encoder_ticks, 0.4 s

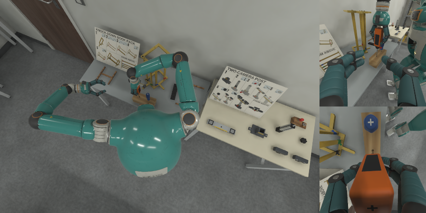R joints 120 28 -97 101 -75 66 119, 373 58 206, 0 0 -100, -89 45 0, 35, tips 0 -27 145, 12 26 145, -12 26 146. L joints 52 98 -68 99 3 66 151, 391 290 264, 7 -97 -25, -100 -8 0, 40, tips 0 29 145, 12 -28 146, -12 -27 146. Torso joints 463. Base. Camera -157 -42 1295, 33 -5 -94, -12 -99 1
3408,2370,944,3202,1194,2803,3407,35,0,-27,145,12,26,145,-12,26,146,2644,3159,1272,3171,2077,2804,3767,40,0,29,145,12,-28,146,-12,-27,146,463,0,0,2048

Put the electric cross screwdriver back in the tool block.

3375,2348,914,3200,1146,2769,3427,20,0,6,130,12,-2,135,-12,0,136,2643,3159,1271,3172,2077,2803,3767,40,0,30,145,12,-28,146,-12,-28,146,463,0,0,2048
